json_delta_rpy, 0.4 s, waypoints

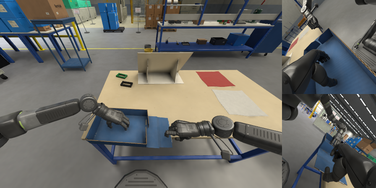R 307 -150 41, 5 47 -88, 7 88 47, 26, tips 16 19 106, 16 75 107, 6 44 75, -10 40 66, -21 39 60. L 376 130 17, 1 -1 -100, 9 100 -1, 73, tips 15 -3 124, 21 -91 125, 4 -90 125, -12 -91 122, -27 -89 109. Base. Head 0 39. Camera 121 -1 532, 72 0 -70, 0 -100 0

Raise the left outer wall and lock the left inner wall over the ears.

{"right": {"position": {"x": -0.5, "y": -0.1, "z": 0.2}, "thumb": {"thumb_x": 0.0, "thumb_y": -0.1, "thumb_z": -0.1}, "index": {"index_x": -0.1, "index_y": 0.1, "index_z": 0.0}, "middle": {"middle_x": 0.0, "middle_y": 0.0, "middle_z": 0.1}, "ring": {"ring_x": 0.0, "ring_y": 0.0, "ring_z": -0.2}, "little": {"little_x": 0.2, "little_y": 0.0, "little_z": 0.1}}, "left": {"position": {"x": -2.8, "y": 0.4, "z": -9.7}, "rotation": {"roll": 0.4, "pitch": 0.5, "yaw": -0.1}, "grip": 0.56, "thumb": {"thumb_x": 0.6, "thumb_y": -7.3, "thumb_z": -0.2}, "index": {"index_x": -0.1, "index_y": 3.6, "index_z": -0.1}, "middle": {"middle_x": -0.2, "middle_y": 2.0, "middle_z": -0.1}, "ring": {"ring_x": 0.0, "ring_y": -0.2, "ring_z": 0.0}, "little": {"little_x": -0.7, "little_y": -2.4, "little_z": -1.0}}, "base": {"forward": -0.1, "left": 0.1, "turn_left": 0.0}}
